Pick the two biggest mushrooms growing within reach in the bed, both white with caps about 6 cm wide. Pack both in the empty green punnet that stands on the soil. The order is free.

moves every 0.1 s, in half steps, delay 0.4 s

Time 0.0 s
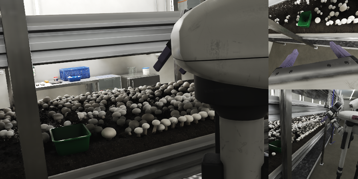C509 R525522453445575536570519569110e616522485

hold
R497508510502502499500
R495522524504504499495
R493540543507506500500
R489554561509510498492
R484564572509512498500e517536512
R485568576512512499496e517538512
R485570579512512499500e516538511
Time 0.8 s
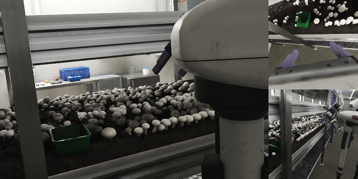C509 R523527458446574539572517567105e618524486

R485570579512512499497
R483568580513512498500
R484566582513512498496
R484562585512514499500
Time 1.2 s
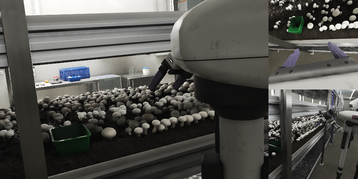C509 R520541474451572549578511562098e621532489

R482558589512512499496
R480546590512510499500
R480530590509510498500
R484516578507508500500
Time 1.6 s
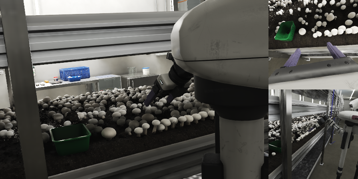C509 R517554489456568559583505556091e623536490

R487508560
R494502535503502500500
R496500515501502502497
hold
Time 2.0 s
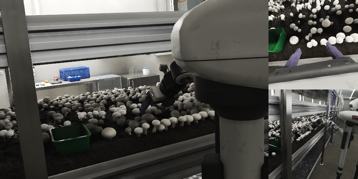C509 R512563510462564567587500549087e622541491

R500500500500500500500
R502500499500500500497
hold
hold
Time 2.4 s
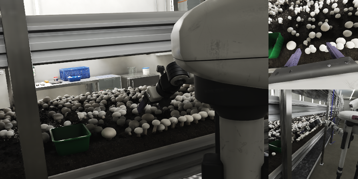C509 R511563515462563568588500548087e621541492

hold
R498502514499506498500
R499508531497512500497
R499512551496520498500
R499516566494526499497
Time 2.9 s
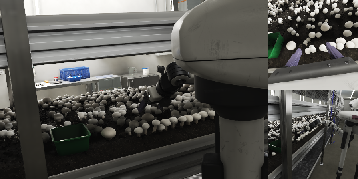C509 R511563515462563568588500548084e621541492

R498518574493530498500
R499518578493532498497
R500518580493534498500
R501518577494532499497
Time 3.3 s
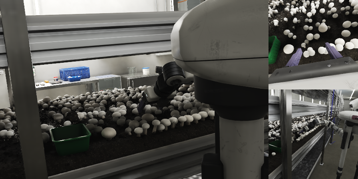C509 R511565523471565570592500538078e616541493

R500518573496530498500
R499516566496528498500
R499512551496522498500
R499508536497516500500
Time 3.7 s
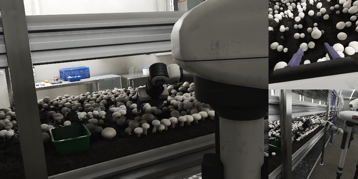C509 R511569540489569571599501515072e606541495

R502504519
R499500506500502500500
hold
hold
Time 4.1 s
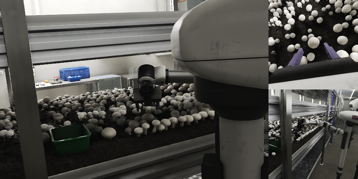C509 R511572552502571570600500498072e598542495

R499514508497502500500
R499530518493504500500
R498546524491506502500
R498550527491508502500
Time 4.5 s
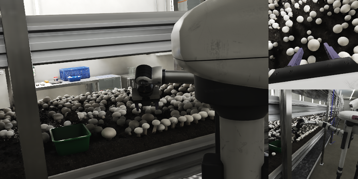C509 R510572554504572569600499494072e596542495

R498544524
R499536518498502501500
R501530514
R503524510
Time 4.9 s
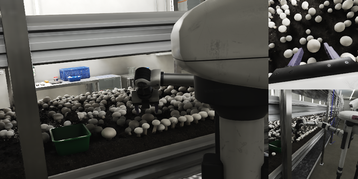C509 R510578557506575566600500491072e594545496

R502514506
hold
hold
R499498498500500500496
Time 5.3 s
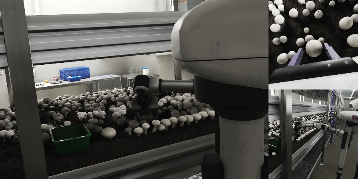C509 R510587562507576564599500489072e592550497

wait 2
R500500500
R500500500500500500496
hold
R500500500500500500496
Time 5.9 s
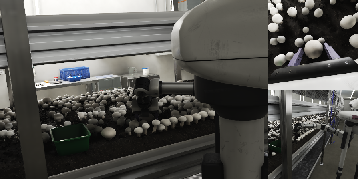C509 R510588562507576564599500489072e592551497

hold
R500500500500500500496
hold
R498500501500500500496
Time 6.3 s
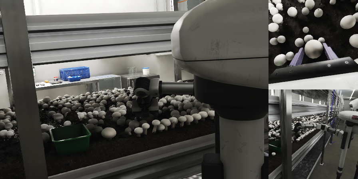C509 R510588562507576564599500489061e592551497

hold
R500500500500500500496
hold
R500500500500500500496
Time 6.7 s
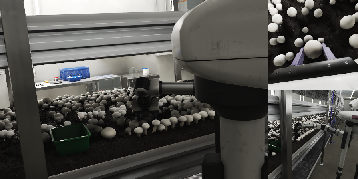C509 R510588562507576564599500489058e592551497

hold
R500500500500500500496
hold
hold
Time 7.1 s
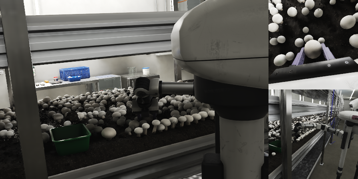C509 R510588562507576564599500489053e592551497

R500500500500506500500
R500498500500512500496
R499492498500514500500
R502480499500516500500
R500452500506512498500
R496424498510504497500
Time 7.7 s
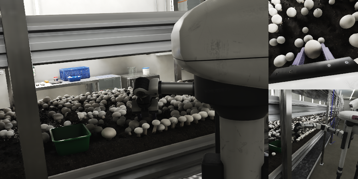C509 R510588562510576564599500485052e590550497

R478420487513490498500
R453436471513480498500
R429466453509478498500
R415488444502480499500
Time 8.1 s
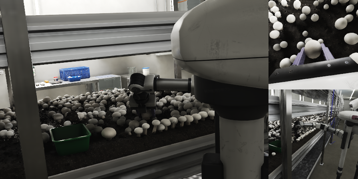C509 R510581562516575565597500477052e587548496

R410500440500482500500
R410500440500482500500
R409500439500482500500
R409500439500482500500
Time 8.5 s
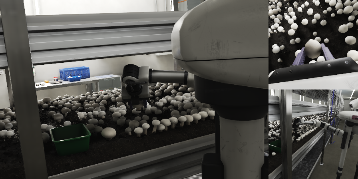C509 R499570555507569572599500490052e583541494

R410502438500482500500
R411500439500482500500
R410500440500482500500
R409500439500482500500
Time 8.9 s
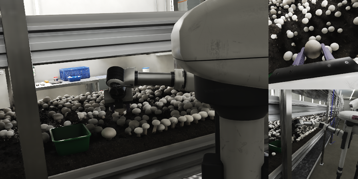C509 R479569541498570572600500503052e571541491

R410500438501482502500
R410500438501484502500
R415500441500484500500
R422500446500484500500
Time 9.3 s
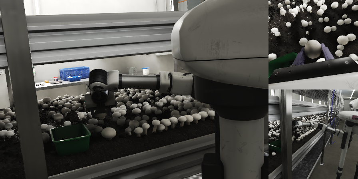C509 R457570527488570571598499518052e554541484

R439498459501488502500
R458498471501492502500
R479500486
R494500495
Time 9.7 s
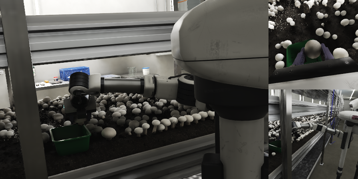C509 R439570514479570569596500530052e541542475

hold
hold
hold
R493516508493498498500
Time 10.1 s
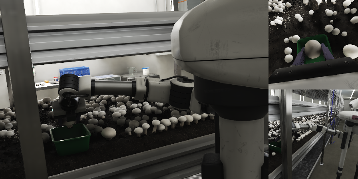C509 R433569510476569568594500533052e537543472

R488534517489498496500
R486550518489498496500
R488556514490498497500
R494552505493498498500
R498546501496500498500
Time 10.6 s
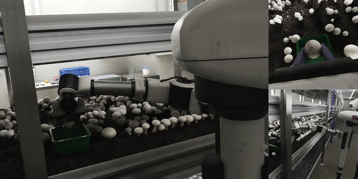C509 R432573511477572565594500534052e535545471

R500534500497500500500
R500522500497500500513
R500510500
hold
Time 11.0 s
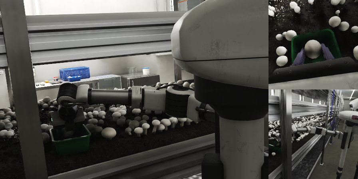C509 R430584513478576561594500535052e533550470

hold
hold
hold
R502478496503500500500
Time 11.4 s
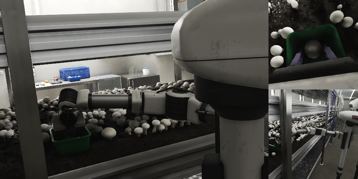C509 R430587513478577560594500535065e533551470

R505454494504500502500
R513432490510496503500
R524424489514492505503e540470530
R546448495509480506500
R571482501504470502500
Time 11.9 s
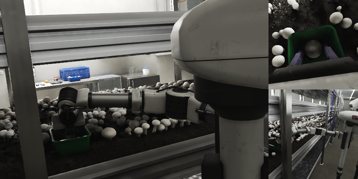C509 R431582512477576561594500535065e534549471

R585500506500464500500
R585504506497462500500
R584506504497462500500
R584506504499464498503
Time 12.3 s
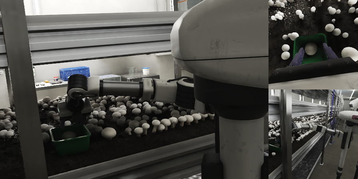C509 R438572511469571563590500544068e543545478

R581506504499464498500
R575506503499466498500
R560506503497474500500
R541502501497482500500
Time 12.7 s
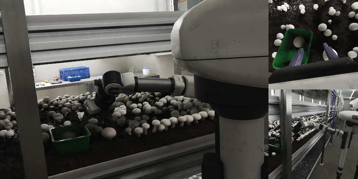C509 R459573512451571551572500569071e575547494

R521502502
R508502501500498500500
hold
hold
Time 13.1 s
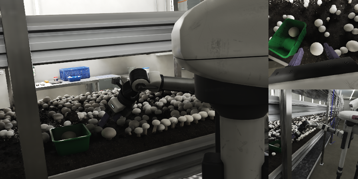C509 R472573513443572540557500582071e593551497

R492516503498500497500
R488532507497500492500
R484544509496500491500
R484550512495500494500
